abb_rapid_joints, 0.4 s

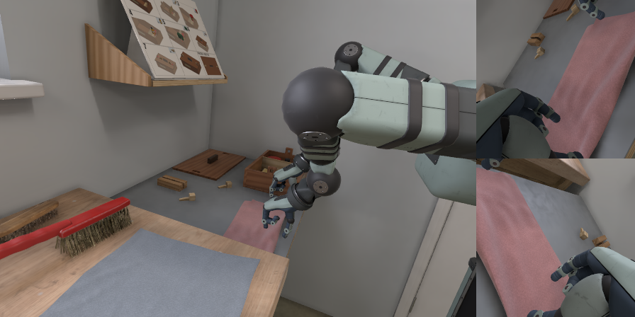R joints 118 14 22 121 9 34 -29, 451 -113 869, -1 -1 -100, 93 37 -1, 28, tips 13 11 104, 13 67 105, 5 36 62, -8 34 56. L joints 96 27 59 125 53 47 -15, 417 80 870, 0 0 -100, -97 25 0, 28, tips 12 -12 104, 13 -67 105, 5 -37 63, -8 -34 55. Torso joints 774. Base. Camera 308 689 1259, 34 -88 -32, -92 -39 10
T_ROB_R: MoveAbsJ [117.6,14.2,21.6,121.1,9.3,34.2,-28.5], vmax, fine, tool0;
T_ROB_R: g_MoveTo 27.8;
T_ROB_R: Set_thumb [12.7,11.5,104.3];
T_ROB_R: Set_index [12.7,67.4,105.2];
T_ROB_R: Set_middle [5.2,36.4,62.3];
T_ROB_R: Set_ring [-8.2,34.2,55.6];
T_ROB_L: MoveAbsJ [96.3,27.1,58.5,125.1,53.5,47.3,-15.4], vmax, fine, tool0;
T_ROB_L: g_MoveTo 27.8;
T_ROB_L: Set_thumb [12.2,-11.6,104.1];
T_ROB_L: Set_index [12.9,-67.4,105.0];
T_ROB_L: Set_middle [5.3,-36.6,62.6];
T_ROB_L: Set_ring [-8.3,-33.8,55.2];
Set_torso [774.3];
Set_base [0.0,0.0,0.0];

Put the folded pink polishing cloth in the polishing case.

T_ROB_R: MoveAbsJ [114.5,12.8,19.7,104.2,-8.1,7.8,-59.6], vmax, fine, tool0;
T_ROB_R: g_MoveTo 28.5;
T_ROB_R: Set_thumb [12.8,11.3,104.3];
T_ROB_R: Set_index [12.7,67.0,105.1];
T_ROB_R: Set_middle [5.2,36.4,61.8];
T_ROB_R: Set_ring [-8.2,34.2,55.7];
T_ROB_L: MoveAbsJ [96.1,29.3,57.0,118.1,28.8,31.9,-59.0], vmax, fine, tool0;
T_ROB_L: g_MoveTo 28.2;
T_ROB_L: Set_thumb [12.3,-11.3,104.1];
T_ROB_L: Set_index [12.4,-67.4,105.0];
T_ROB_L: Set_middle [5.2,-36.9,61.9];
T_ROB_L: Set_ring [-8.4,-33.8,55.3];
Set_base [-0.1,0.0,0.0];
